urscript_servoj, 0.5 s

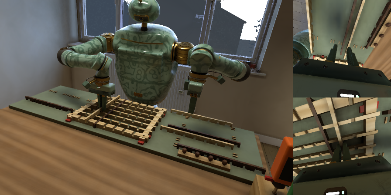R joints 95 17 -81 95 -140 118 37, 515 -33 826, 0 0 -100, 0 -100 0, 7. L joints 87 69 -58 112 139 -135 1, 479 365 905, 0 0 -100, 100 0 0, 30. Torso joints 186. Base. Camera 1196 416 1231, -87 -30 -39, -36 93 8
servoj([1.6563, 0.2979, -1.4200, 1.6540, -2.4391, 2.0625, 0.6385]) # right
rq_move(239) # right
servoj([1.5173, 1.2058, -1.0048, 1.9545, 2.4322, -2.3499, 0.0185]) # left
rq_move(185) # left
set_torso([0.186])
set_base([0.000, 0.000, 0.0000])

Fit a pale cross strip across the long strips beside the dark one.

servoj([1.6300, 0.2960, -1.4302, 1.6436, -2.4509, 2.0373, 0.6440]) # right
rq_move(255) # right
servoj([1.5174, 1.2046, -1.0050, 1.9527, 2.4321, -2.3505, 0.0180]) # left
set_base([0.000, 0.000, 0.0002])
